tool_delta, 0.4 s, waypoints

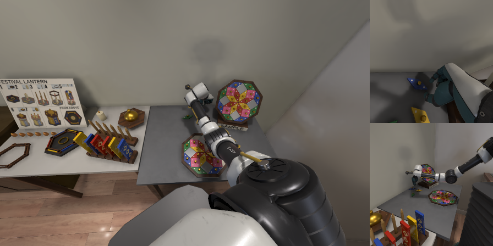R 146 595 673, 1 100 3, 57 -3 82, 17, tips 15 24 124, 15 70 126, 6 43 74, -10 40 66, -21 39 59. Base. Camera 1435, 2 76 64, 100 -2 0

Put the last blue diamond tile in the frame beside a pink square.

R503510518500500504500t500500500i500501500m500500500r500500500l500500500 B500500500
